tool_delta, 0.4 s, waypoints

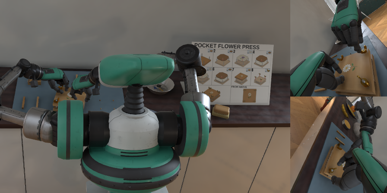R -141 1096 1407, 4 97 24, -99 1 12, 18, tips 15 25 124, 15 72 125, 6 43 74, -10 41 65, -22 39 60. L -228 1112 1478, 36 92 17, -83 40 -39, 0, tips 16 -36 124, 16 -57 125, 6 -44 74, -10 -40 66, -21 -39 59. Base. Camera 1184, 7 60 80, 99 -12 0

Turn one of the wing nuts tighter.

R497501496500500500498t500500500i500496500m500500499r500500501l500500500 L501505510499501500519t499519503i500499500m500500500r500500500l500500500 B500500500
